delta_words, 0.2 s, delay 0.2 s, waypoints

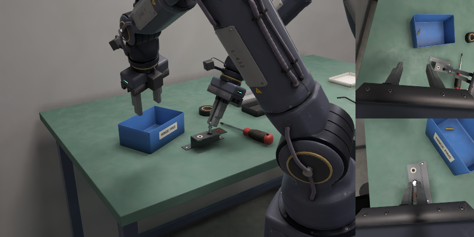R 89 431 1009, -40 89 -22, -48 0 88, 7. L -85 328 893, -2 92 39, 71 -26 65, 52. Camera 510, -1 38 92, 100 3 0

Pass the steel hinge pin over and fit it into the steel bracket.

R left 2 down 7 tipaway 0 close 6 L right 0 tipaway 0
